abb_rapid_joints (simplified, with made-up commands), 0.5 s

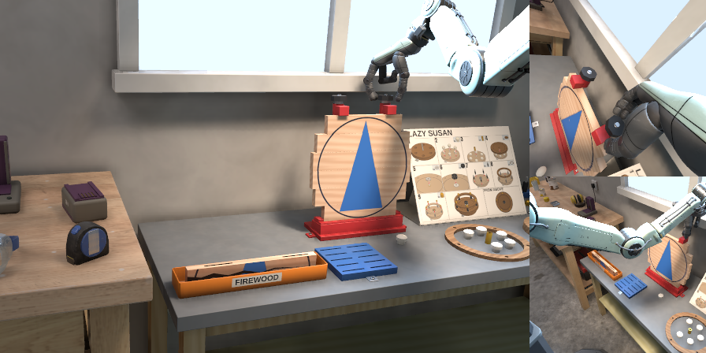R joints 34 51 67 26 -97 -40, 718 -304 388, -10 4 -99, 96 27 -9, 54, tips 20 19 149, 31 93 150, 8 93 150, -13 48 79. Torso joints 733. Base. Camera -282 992 638, 72 -62 -31, -64 -77 6
MoveAbsJ [33.6,50.8,66.9,26.0,-97.0,-39.9], v10, fine, tool0;
g_MoveTo 54.4;
Set_thumb [19.7,19.5,148.5];
Set_index [30.7,92.8,150.1];
Set_middle [8.4,93.1,149.7];
Set_ring [-13.3,48.3,79.3];
Set_torso [733.2];
Set_base [0.0,0.0,0.0];

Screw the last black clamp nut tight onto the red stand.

MoveAbsJ [34.8,57.1,53.3,32.9,-99.3,-58.1], v150, fine, tool0;
g_MoveTo 35.2;
Set_thumb [19.8,30.2,148.5];
Set_index [30.7,81.4,150.1];
Set_middle [8.4,82.1,149.7];
Set_ring [-13.3,48.3,79.4];
Set_base [-0.1,0.0,0.0];
